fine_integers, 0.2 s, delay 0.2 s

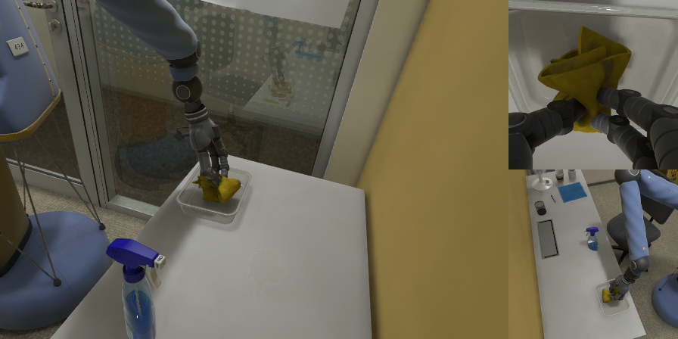R 717 -333 91, 35 -15 -93, 39 92 0, 5, tips 0 -18 175, 15 12 176, -15 7 178. Camera 618 -1084 627, 22 80 -55, 98 -18 13
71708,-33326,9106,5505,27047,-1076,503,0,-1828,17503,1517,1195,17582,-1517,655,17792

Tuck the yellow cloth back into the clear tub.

71609,-33214,5048,5492,27041,-1016,6,0,847,16194,1517,-437,16760,-1517,-1679,16540
